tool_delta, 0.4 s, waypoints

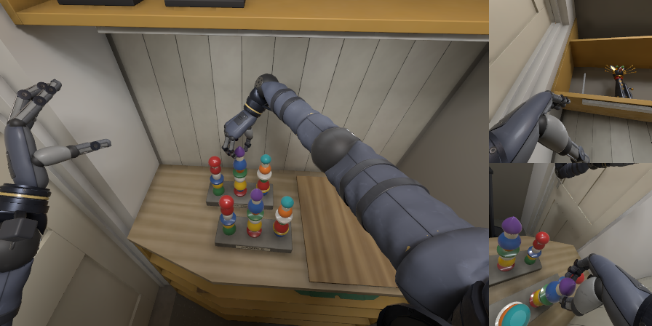R -17 517 533, 0 100 0, -86 0 -51, 32, tips 15 22 125, 24 70 125, 7 70 126, -10 41 66, -21 39 59. L -293 234 327, 49 3 87, 48 82 -30, 96, tips 15 12 123, 21 -106 124, 4 -106 125, -13 -107 122, -28 -104 102. Camera 788, 0 73 68, 100 0 0

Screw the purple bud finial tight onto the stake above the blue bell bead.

R500498502500500545484t501512497i499494499m499496498r500500495l501501495 L500500501
